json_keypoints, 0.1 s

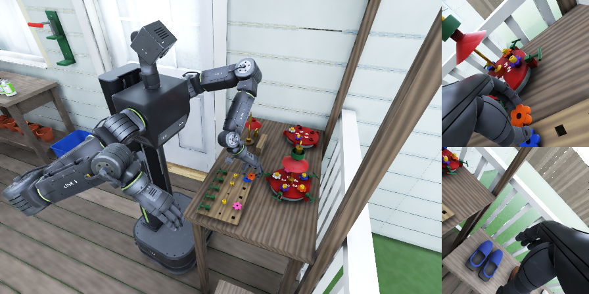R 402 -381 248, 0 0 -100, 99 17 0, 81, tips 13 -10 103, 18 89 104, 3 90 105, -11 90 102, -24 88 86. L 489 38 68, 3 0 -100, -93 -36 -3, 31, tips 12 -17 104, 20 -61 105, 5 -61 105, -8 -34 49, -18 -33 44. Base. Camera 711 -630 774, -38 68 -62, 88 48 0
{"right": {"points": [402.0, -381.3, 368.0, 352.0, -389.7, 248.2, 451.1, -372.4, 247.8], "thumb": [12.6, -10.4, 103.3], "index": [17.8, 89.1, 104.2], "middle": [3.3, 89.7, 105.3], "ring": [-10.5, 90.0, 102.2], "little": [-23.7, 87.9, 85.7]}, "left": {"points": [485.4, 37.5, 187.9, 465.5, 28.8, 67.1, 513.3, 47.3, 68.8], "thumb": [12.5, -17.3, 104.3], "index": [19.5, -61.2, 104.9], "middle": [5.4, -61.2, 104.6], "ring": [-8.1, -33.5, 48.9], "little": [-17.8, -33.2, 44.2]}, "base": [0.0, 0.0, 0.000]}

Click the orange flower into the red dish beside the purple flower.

{"right": {"points": [402.4, -380.2, 368.2, 352.2, -388.8, 248.4, 451.3, -371.5, 248.0], "thumb": [12.5, -10.3, 103.3], "index": [17.8, 89.0, 104.3], "ring": [-10.6, 89.9, 102.2]}, "left": {"points": [508.5, 97.2, 208.5, 495.3, 92.1, 88.0, 529.5, 103.3, 89.1], "thumb": [13.5, -26.9, 102.3], "index": [19.0, -57.0, 104.1], "middle": [5.4, -58.0, 103.6], "ring": [-8.1, -34.5, 47.8], "little": [-17.6, -33.6, 43.7]}, "base": [-0.2, 0.1, 0.000]}
